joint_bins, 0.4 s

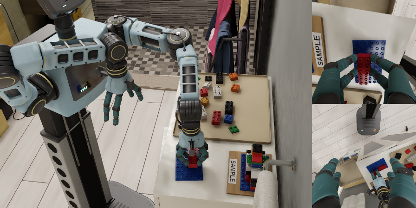R joints 157 29 -124 117 -36 76 153, 338 -86 285, 0 0 -100, 0 100 0, 112, tips 19 -66 131, 19 66 131, -19 66 131, -19 -66 131. L joints 91 9 -102 69 -85 78 -91, 529 6 56, 2 -1 -100, -87 -50 -1, 24, tips 19 20 130, 19 -21 130, -19 -20 130, -19 20 130. Torso joints 796. Base. Camera 984 -759 1062, -47 61 -64, 83 55 -8

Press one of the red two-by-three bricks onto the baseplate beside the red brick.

128 128 128 128 128 128 128 255 128 128 128 128 128 128 128 128 128 128 128 128 125 125 126 123 127 127 128 23 128 128 129 129 128 127 129 128 127 129 129 128 128 128 128 128
